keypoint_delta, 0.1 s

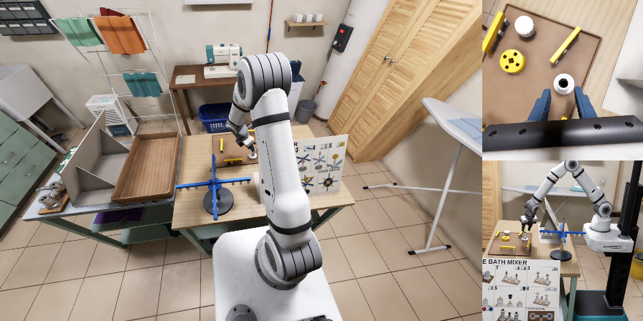R 51 648 620, 34 91 23, 57 0 -82, 38. Base. Head -9 51. Camera 756, 0 78 63, 100 0 0

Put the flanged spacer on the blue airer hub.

R503502499500500501500500501 B500500500 E501500
